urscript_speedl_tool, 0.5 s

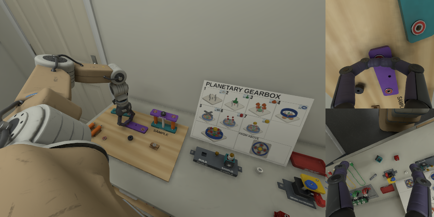R 389 240 -49, 0 100 0, -67 0 75, 126, tips 0 -74 146, 0 74 147. L -204 532 523, 0 100 0, 60 0 80, 0, tips 0 7 127, 0 -5 127. Base. Head 48 39. Camera 548, 0 62 78, 100 0 0

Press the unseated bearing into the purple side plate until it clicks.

speedl(in_tool([-0.001, -0.001, 0.001, 0.00, 0.00, 0.00]), a=5) # right
rq_move(0) # right
set_thumb([0.000, 0.000, 0.000]) # right
set_index([0.000, 0.000, 0.000]) # right
speedl(in_tool([-0.002, 0.001, 0.008, -0.01, 0.01, 0.00]), a=5) # left
rq_move(254) # left
set_thumb([0.000, 0.025, 0.014]) # left
set_index([0.000, -0.041, 0.022]) # left
set_base([0.000, 0.000, 0.000])
set_head([0.00, 0.00])
